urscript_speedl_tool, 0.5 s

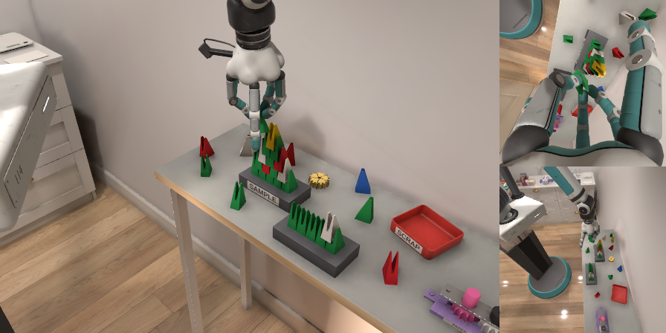R 11 403 759, 6 98 17, 97 -10 23, 13, tips 0 -16 147, 95 -31 143, 8 11 146, -8 12 147, -94 -31 143. Base. Camera 652, -1 58 82, 100 2 0

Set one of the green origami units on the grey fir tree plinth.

speedl(in_tool([-0.206, 0.076, 0.041, 0.27, 0.23, -0.88]), a=5)
rq_move(255)
set_thumb([0.000, 0.000, 0.000])
set_index([-0.002, 0.000, 0.001])
set_middle([0.000, 0.000, 0.000])
set_ring([-0.002, -0.001, 0.001])
set_little([0.000, 0.000, 0.000])
set_base([0.000, 0.000, 0.000])
